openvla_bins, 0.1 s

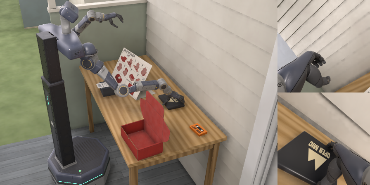R 264 83 2333, -3 82 57, 94 -18 30, 96, tips 14 -33 110, 21 125 112, 4 124 114, -12 124 111, -27 112 97. L -160 -564 2481, 60 53 59, -72 69 11, 45, tips 15 -17 124, 21 -77 126, 3 -78 126, -12 -77 121, -28 -79 109. Base. Camera 2085, 0 -85 -52

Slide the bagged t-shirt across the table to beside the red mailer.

118 132 121 128 128 128 255 128 128 128 128 128 128 128 128 128 128 128 128 128 128 128 128 128 128 128 128 128 122 128 128 128 128 128 128 128 128 128 128 128 128 128 128 128 128 128 128
